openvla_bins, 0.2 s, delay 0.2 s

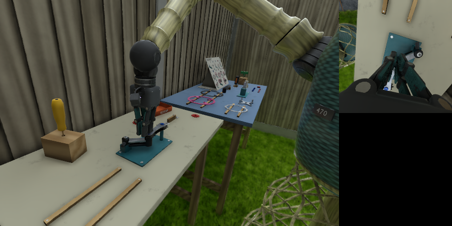R -82 53 575, -6 92 38, -85 -24 46, 7. Camera 369, 6 -92 -38

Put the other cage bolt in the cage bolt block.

129 119 124 128 127 128 1
